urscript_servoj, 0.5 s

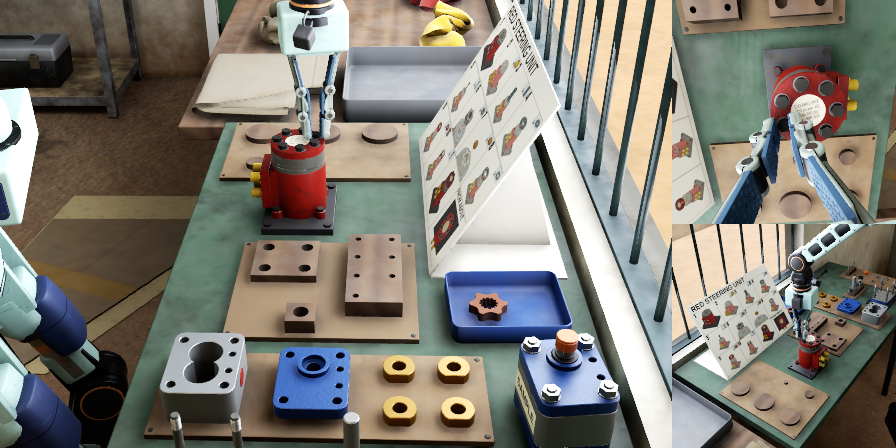R joints -23 33 -22 103 17 48 87, 515 57 969, -1 1 -100, -100 6 1, 13. Torso joints 401. Base. Camera 314 -1095 1527, 16 83 -53, 98 -21 -2
servoj([-0.4061, 0.5691, -0.3816, 1.7978, 0.2894, 0.8346, 1.5098])
rq_move(231)
set_torso([0.401])
set_base([0.000, 0.000, 0.0000])

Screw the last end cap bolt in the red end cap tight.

servoj([-0.3945, 0.5699, -0.3665, 1.7907, 0.2772, 0.8369, 1.4579])
rq_move(203)
